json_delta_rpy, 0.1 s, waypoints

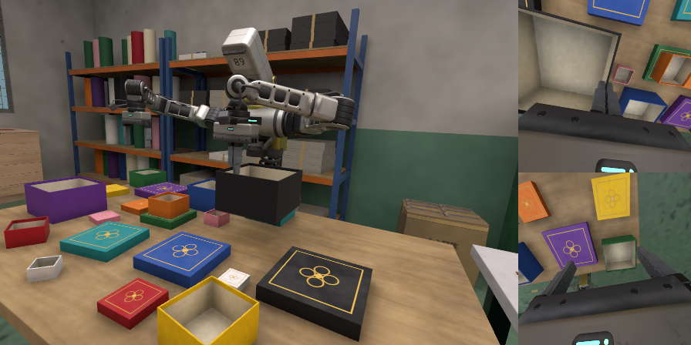R 374 -353 995, 0 0 -100, 0 -100 0, 110. L 482 182 973, 0 0 -100, 2 -100 0, 2. Base. Camera 1043 552 1097, -87 -46 -19, -48 88 5

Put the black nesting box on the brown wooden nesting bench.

{"right": {"position": {"x": 0.1, "y": 0.2, "z": 0.0}, "rotation": {"roll": 0.1, "pitch": 0.0, "yaw": 0.0}}, "left": {"position": {"x": 10.7, "y": -20.9, "z": -11.3}, "rotation": {"roll": -0.1, "pitch": -0.5, "yaw": 1.3}, "grip": 0.00}, "base": {"forward": 0.3, "left": 0.4, "turn_left": 0.0}}
